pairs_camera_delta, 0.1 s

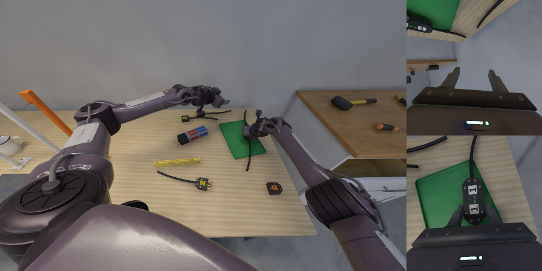R 265 -8 794, 5 13 99, 100 5 -6, 50. L 106 -208 735, 62 -20 76, -62 -71 33, 68. Base. Head 29 47. Camera 1433, 0 -68 -73

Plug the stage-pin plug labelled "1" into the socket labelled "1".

R: position x=+1 y=+6 z=+7 rotation rx=+0.0 ry=+0.2 rz=+0.2 grip=-10 | L: position x=+0 y=+0 z=+0 | base forward=+0 left=+0 turn_left=+0.0 | head pan=-0.1 tilt=+0.0
